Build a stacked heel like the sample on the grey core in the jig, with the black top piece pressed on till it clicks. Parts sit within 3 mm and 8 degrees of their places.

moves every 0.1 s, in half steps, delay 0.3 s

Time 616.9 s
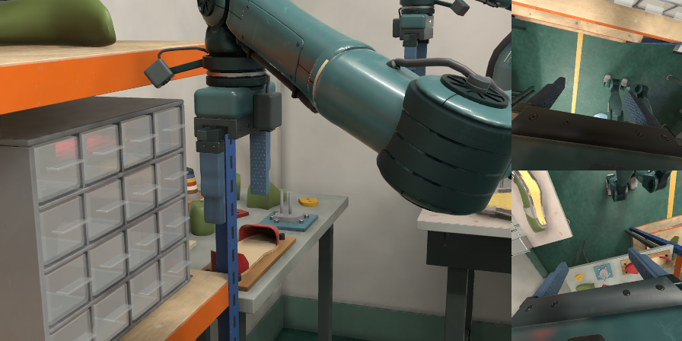C514 R579540593501600500462500407110e650504607 L496557430501600500538500592110e535529372

hold
L513492506
L532480515
L557464527
L580450537
L592442543e489468512
L595438547e489450516
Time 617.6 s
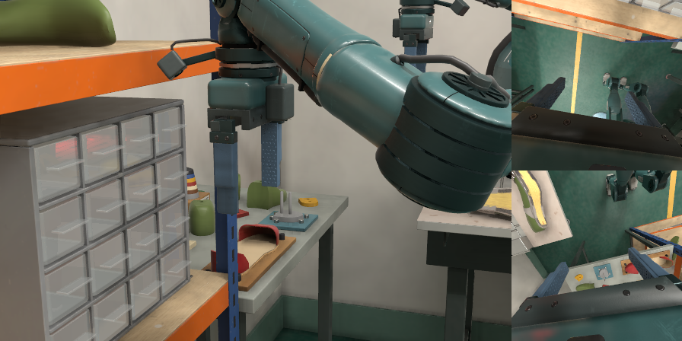C514 R579540593501600500462500407110e650504607 L501554433501600500538500592110e535528372

L597438546501500497500e485444526
L600440547e480446534
L597440546
L595440545
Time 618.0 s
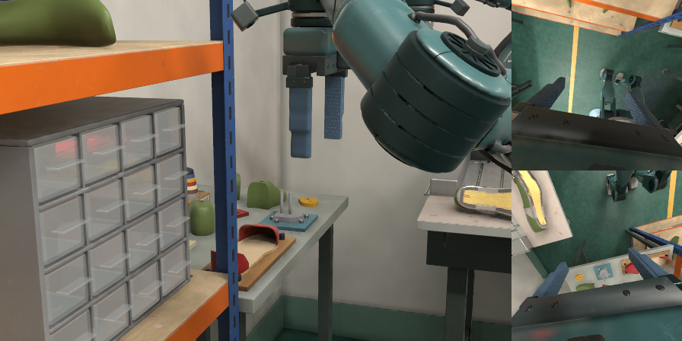C514 R579540593501600500462500407110e650504607 L521541442500600500538500592110e533521375

L582448538
L559464527
L535480516
L513490506
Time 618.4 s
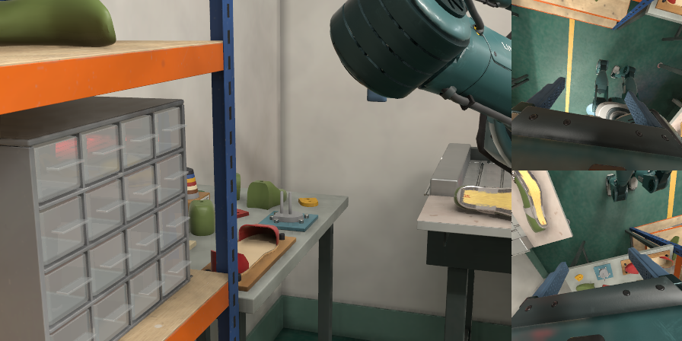C514 R579540593501600500462500407110e650504607 L541528452500600499538500592110e528509384

hold
L500500500
hold
B503500504
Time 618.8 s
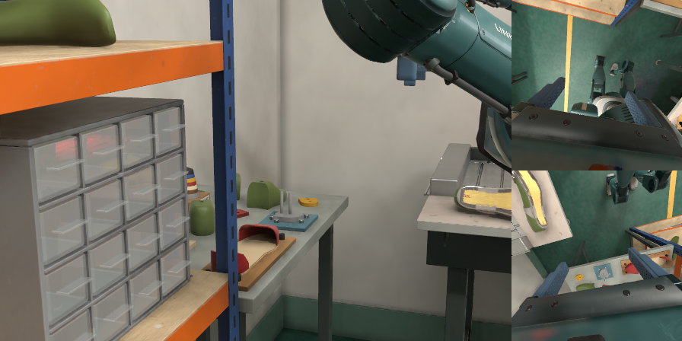C514 R579540593501600500462500407110e650504607 L548524454501600500538500592110e527502390

B510500515
B519500530
B529501544
B536502555
B542502563
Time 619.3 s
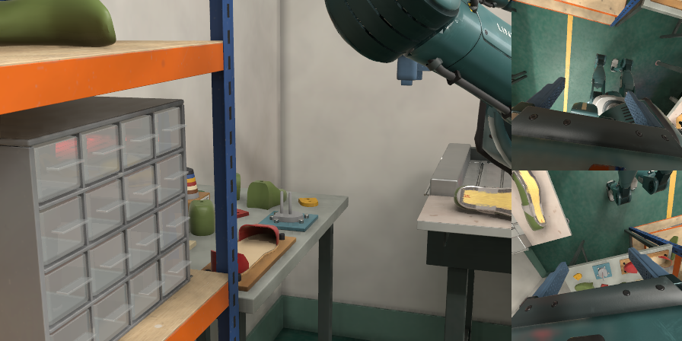C514 R575540592501600500464500407110e646504608 L547524454501600500536500593110e527502389

B545502568
B546503570
B545503569
B542502565
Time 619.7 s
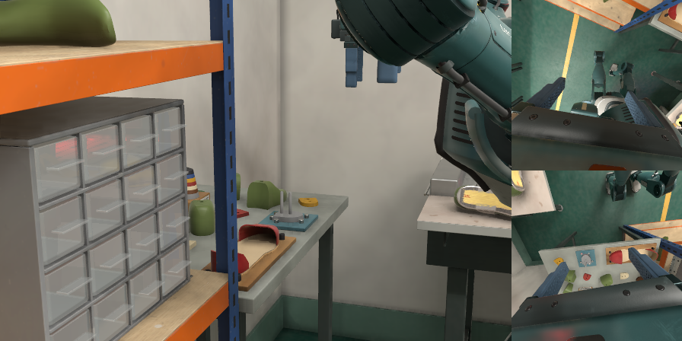C514 R543540589501600500479500402110e611504615 L538524447501600500521500598110e528502380

B537502557
B530502546
B522501534
B512500520
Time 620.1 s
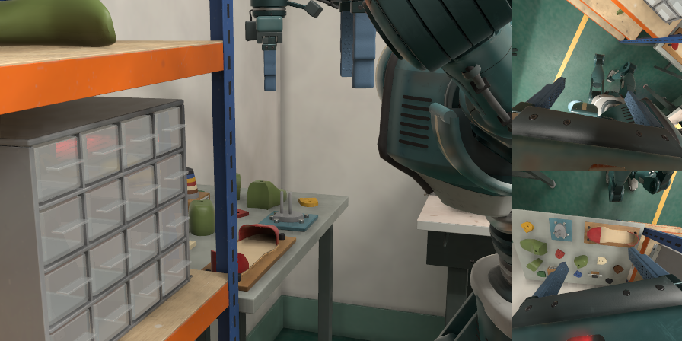C514 R502540576501600500501500400110e563504616 L527524436501600500500500600110e532502369

hold
hold
hold
hold
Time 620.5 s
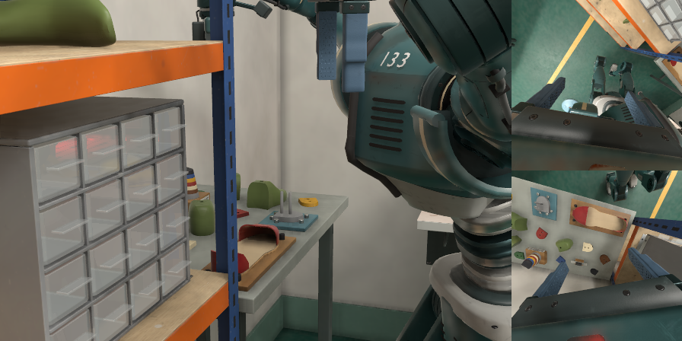C514 R482540566501600500512500401110e538504612 L522524430501600500489500599110e535502363

hold
hold
hold
hold
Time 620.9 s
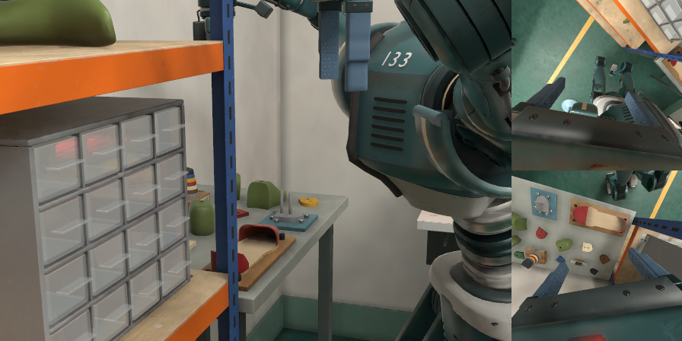C514 R483540566501600500511500401110e539504613 L523524430501600500489500599110e535502363

R499500503500502500500
R499502504498508501500
R499504509498516501500
R498506513498522501500e510508505
R497510518496528501500e515510506
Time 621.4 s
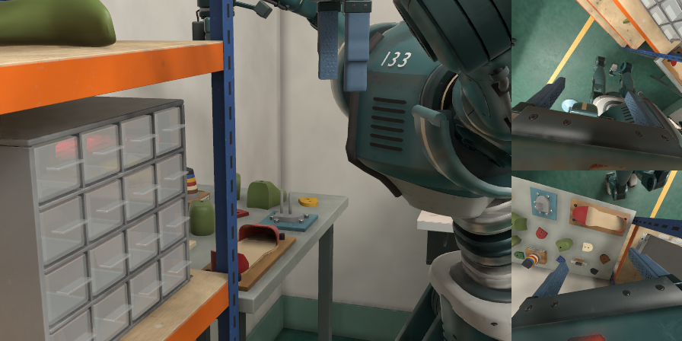C514 R483540566501600500510500401110e539504613 L523524430501600500489500599110e535502363

R498512520494534500500e515516508
R498514520494540500500e513520508
R497516522493546498500e511522509
R495520523491550499500e511526509
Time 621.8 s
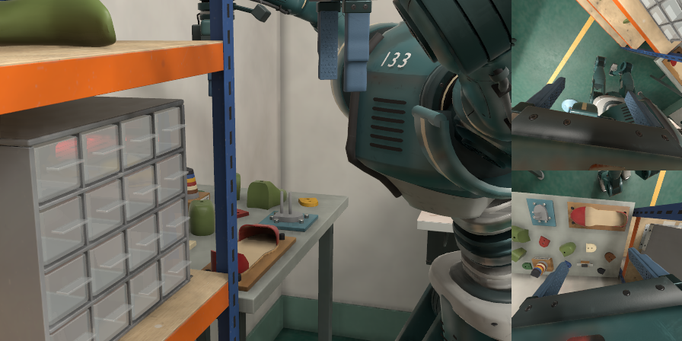C514 R483542569500600497491497400110e541506614 L523524430501600500489500599110e535502363

R494524521491552497500e511528509
R494528519490554495500e507534508
R490532516490558495500e502538508
R487534511489560493500e498540507
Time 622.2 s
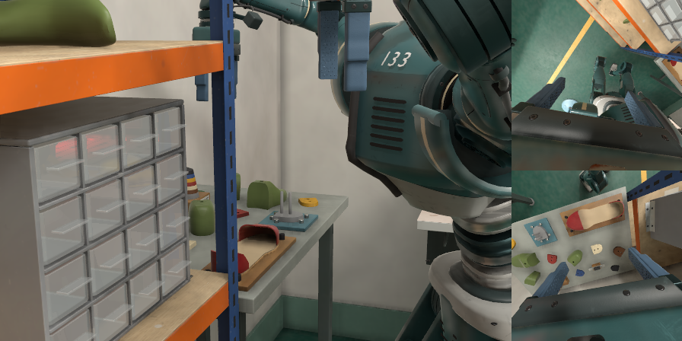C514 R482546574499600491456492410110e544512616 L523524430501600500489500599110e535502363

R485536507491560490500e496538506
R485538501490560489500e491540505
R483538493489560487500e486538502
R479538488491558486500e477534499
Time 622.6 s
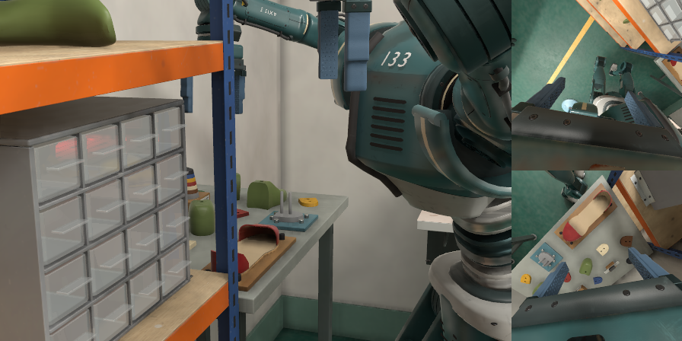C514 R479553577499599484421489439110e545520618 L523524430501600500489500599110e535502363

R478540484493556485500e474532498
R476536478495556485500e467534496
R473532475499554484500e464524493 Le502496499
R472530471501552485500e462514493
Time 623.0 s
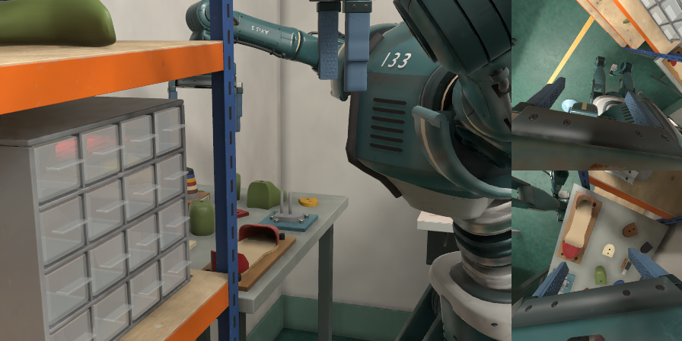C514 R475562576500597477402496481110e541528618 L523524430501600500489500599110e535502363

R470528468503556484500e457512491
R473524469506550485500e459506490
R475520475507546489500e463500489
R475514476510544491500e463492489
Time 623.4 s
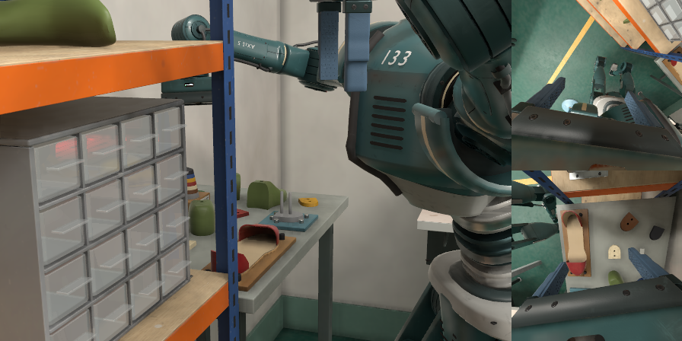C514 R470569570502597476403507521110e534534617 L523524430501600500489500599110e535502363

R476512478510542492500e465488488
R477508482511540494500e467488488
R480506485513538496500e469486489
R482504489514534498500e473482488 Le500500500
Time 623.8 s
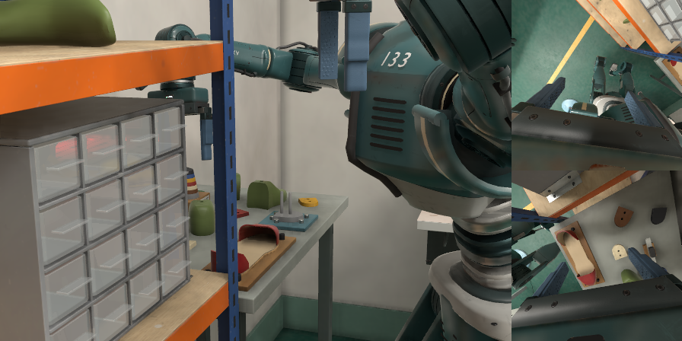C514 R464573564503598482417513554110e525534614 L523524430501600500489500599110e535502363

R483502493512532498500e479480488
R484500495511528501500e482482489
R487500498509524501500e487482492
R489498499509520501500e487486492
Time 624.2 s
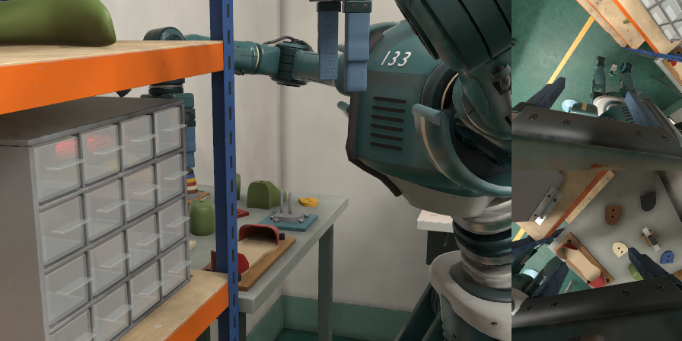C514 R460574561502600491436509576110e518531611 L523524430501600500489500599110e535502363

R490498501507518502500e492486494
R494498500505512503500
R496498501504508501500
R498500501
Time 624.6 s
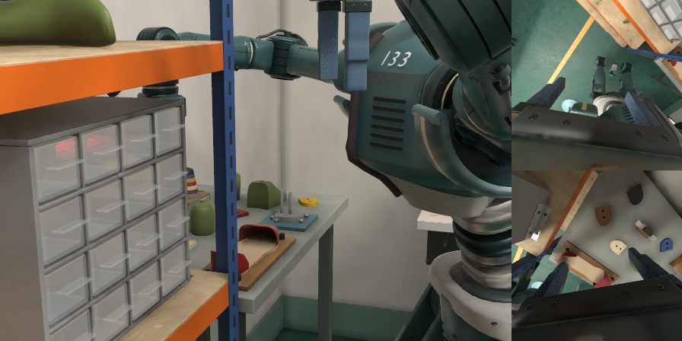C514 R457574561501600498450502587110e515527609 L523524430501600500489500599110e535502363

hold
hold
hold
R490514501500500500466
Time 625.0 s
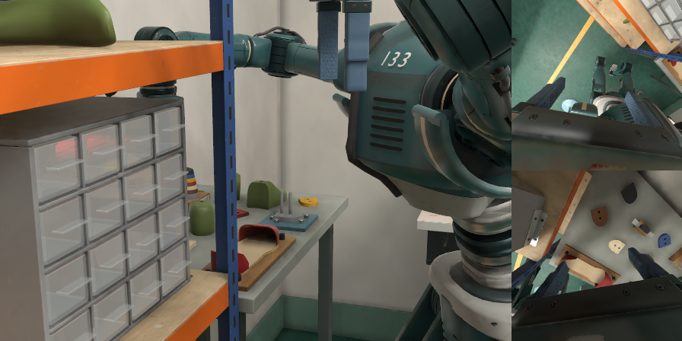C514 R456574561500600500455500589110e514526608 L523524430501600500489500599110e535502363

R477530501
R463550502
R453566503
R451572505
R455570504499500503500
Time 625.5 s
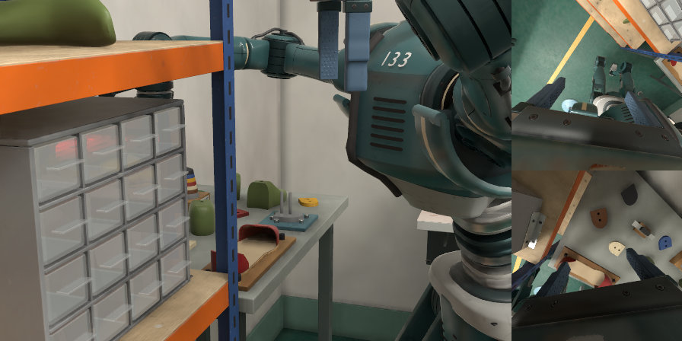C514 R454577561500600500455500589099e512527607 L523524430501600500489500599110e535502363

R472556503e485510486
R488538502
R496518499
hold
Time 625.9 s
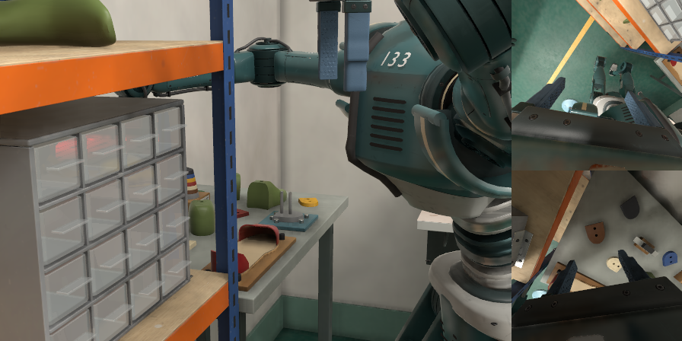C514 R443592562500600500455500589076e506531603 L523524430501600500489500599110e535502363

hold
hold
hold
R491516492
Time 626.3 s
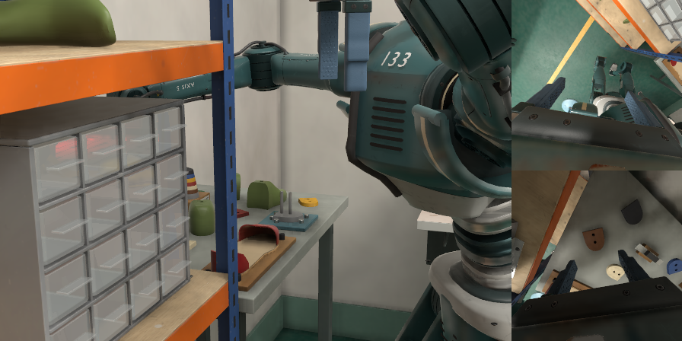C514 R442598562500600500455500589076e505532602 L523524430501600500489500599110e535502363

R483534487
R486554488
R493566492
R497570497
R498566501500498500500
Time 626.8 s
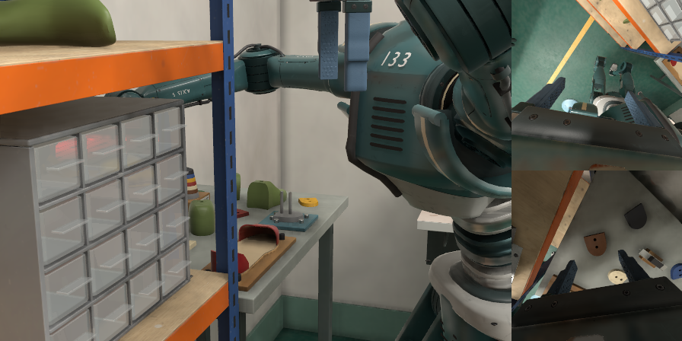C514 R440603560500600500455500589076e503533600 L523524430501600500489500599110e535502363

R500552500
R500538500
R500520500
R500508500
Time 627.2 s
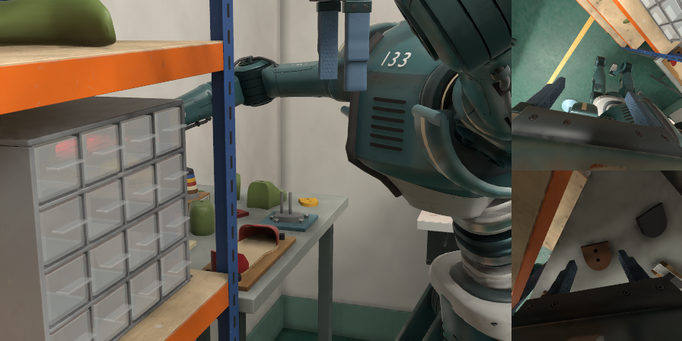C514 R439617559500600500454500589076e500538597 L523524430501600500489500599110e535502363

hold
R500500500
hold
hold
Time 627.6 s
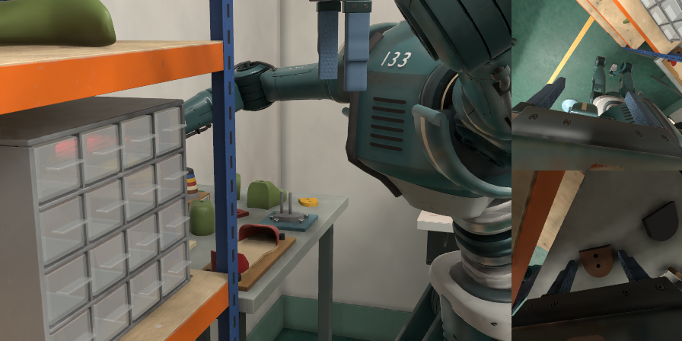C514 R439621559500600500454500589076e499541596 L523524430501600500489500599110e535502363

R500500500500500500464
hold
hold
hold
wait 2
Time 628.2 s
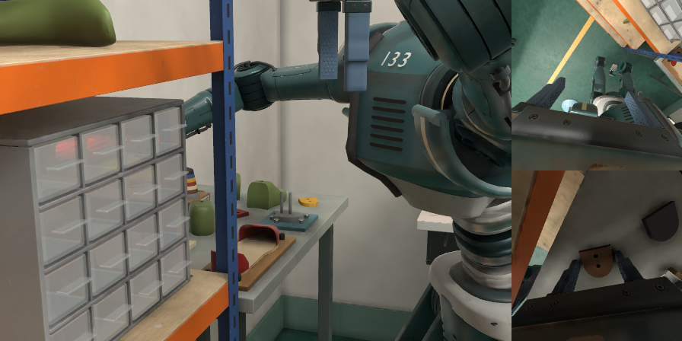C514 R439621559500600500454500589060e499541597 L523524430501600500489500599110e535502363

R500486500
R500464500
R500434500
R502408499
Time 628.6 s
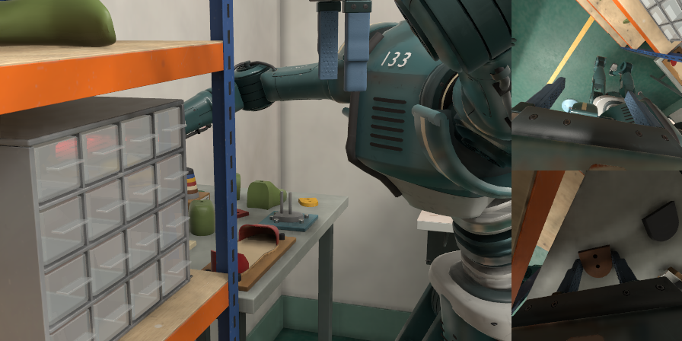C514 R439621559500600500454500589053e499541596 L523524430501600500489500599110e535502363

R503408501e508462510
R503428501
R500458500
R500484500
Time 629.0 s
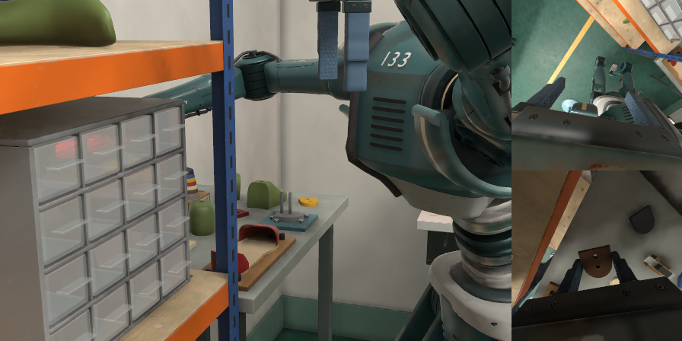C514 R439605559499600500454500589053e501536599 L523524430501600500489500599110e535502363

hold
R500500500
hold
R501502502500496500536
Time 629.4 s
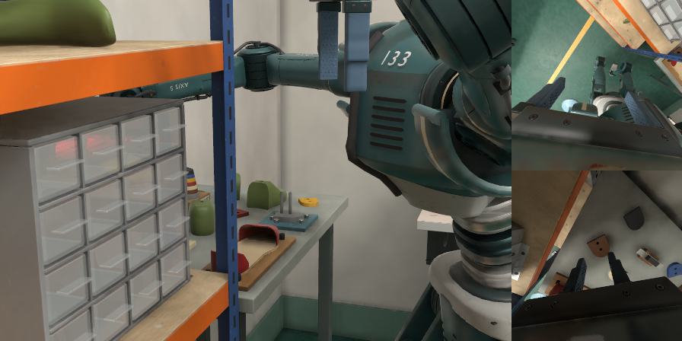C514 R439597559500600500454500589040e502532600 L523524430501600500489500599110e535502363

R507510508500476500500
R511520515500458500500
R508530510500468500500
R503534503500486500500
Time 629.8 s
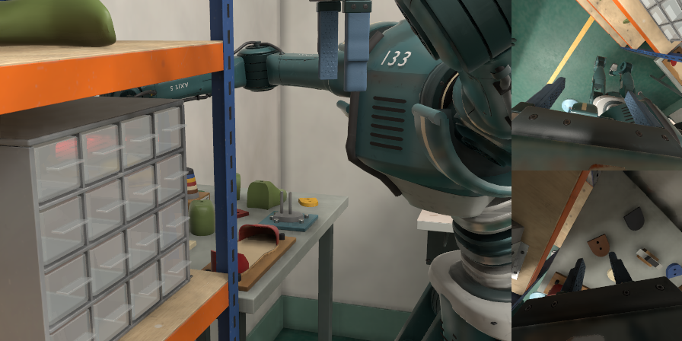C514 R439598560500600500451500587049e502532600 L523524430501600500489500599110e535502363

R500522500
R500508500500498500500
hold
hold
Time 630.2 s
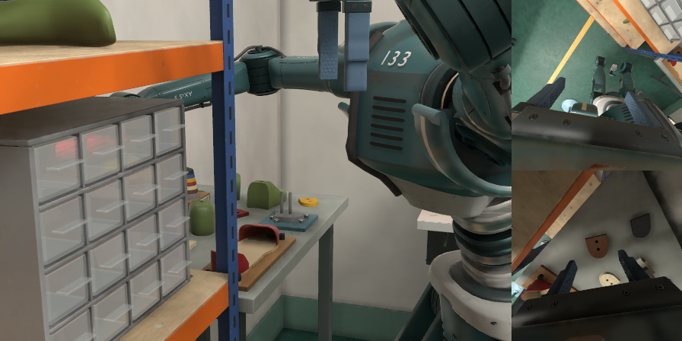C514 R441604562500600500435500576076e504534601 L523524430501600500489500599110e535502363

hold
R498520501500502500500
R498542501
R498560501
R498566501500502500500
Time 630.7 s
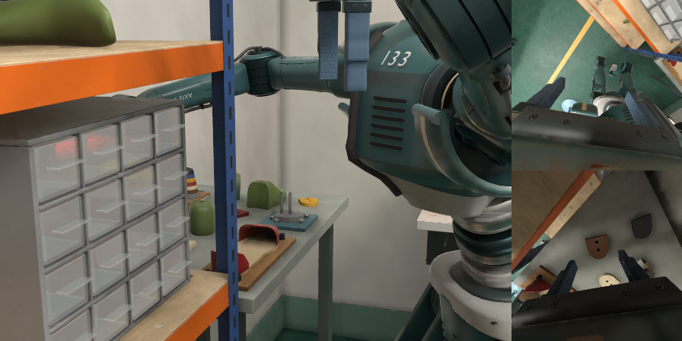C514 R441604562500600500434500575076e503534601 L523524430501600500489500599110e535502363

R498556501
R498538501
R500520500
hold
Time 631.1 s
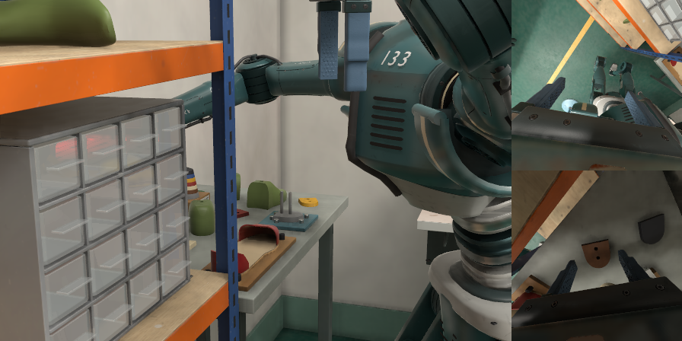C514 R441616562500600499435501576076e502538599 L523524430501600500489500599110e535502363

R500500500
R500500500
hold
hold
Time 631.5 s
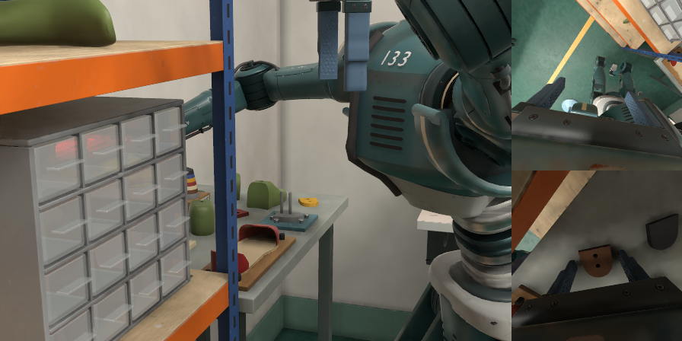C514 R440621562500600500436500577076e501541598 L523524430501600500489500599110e535502363

R500500500500500500464
hold
hold
hold
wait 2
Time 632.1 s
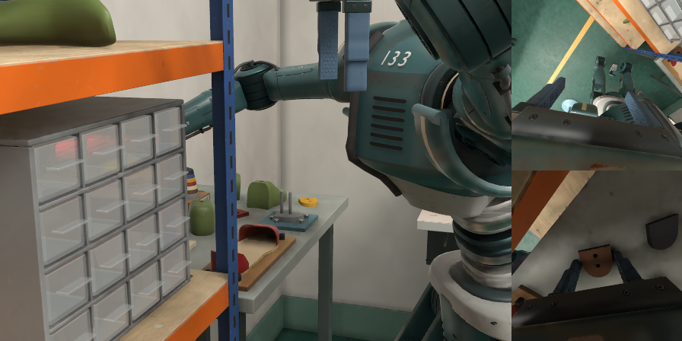C514 R440622562500600500436500577057e501541598 L523524430501600500489500599110e535502363

R500486500
R500464500
R500434500e505470509
R502408499
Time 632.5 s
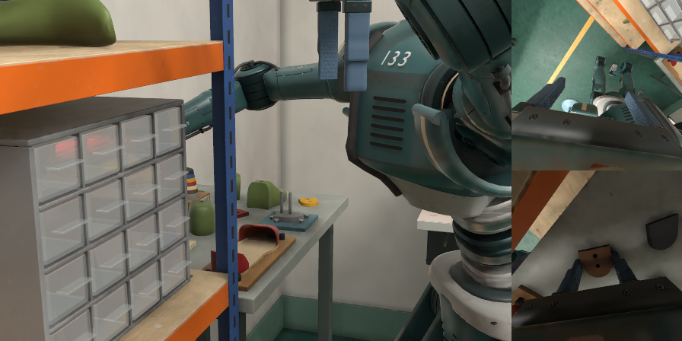C514 R441621562500600500436500577053e501541598 L523524430501600500489500599110e535502363

R503408501
R502428499
R500458500
R500482500
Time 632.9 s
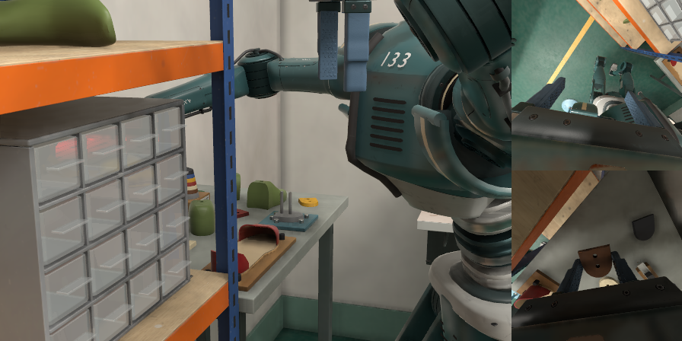C514 R440605562499600499436500577053e503535600 L523524430501600500489500599110e535502363

hold
hold
hold
R520502515500502500500
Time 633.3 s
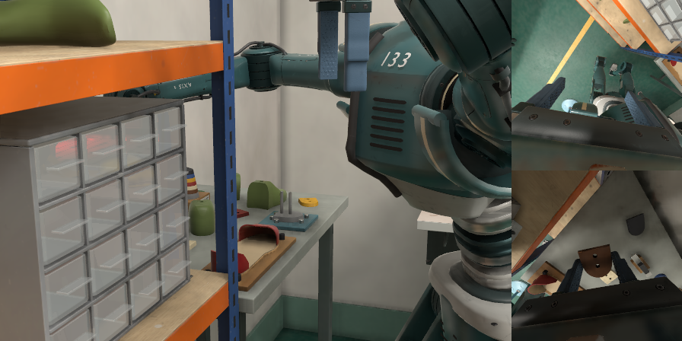C514 R441597562500600500436500577053e504532601 L523524430501600500489500599110e535502363

R544502532500506500500
R569500549500516500500
R588500562500526500500
R596500568500536500500
R598502567499540498500
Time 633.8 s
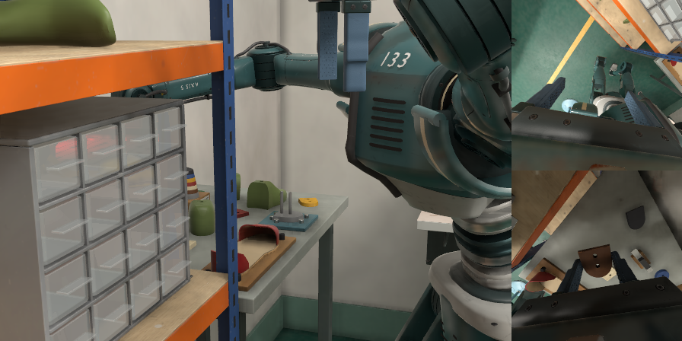C514 R445597565500600500437500578053e508532605 L522524430501600500489500599110e535502363

R600502566499540498500
R600502568499542498500
R598500569499542498500
R598500569499540498500e621506502 Le500500500
